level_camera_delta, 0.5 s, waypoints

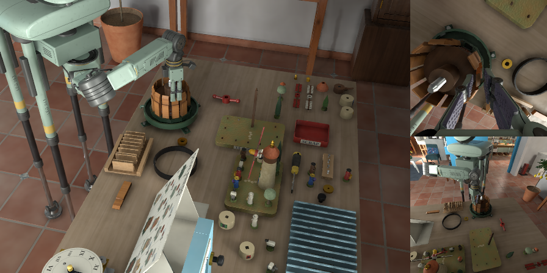R -100 1088 1482, 0 100 2, 29 2 -96, 22. Base. Camera 1251, 1 66 75, 100 -2 0

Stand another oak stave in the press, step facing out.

R501514500500500500478 B500500500
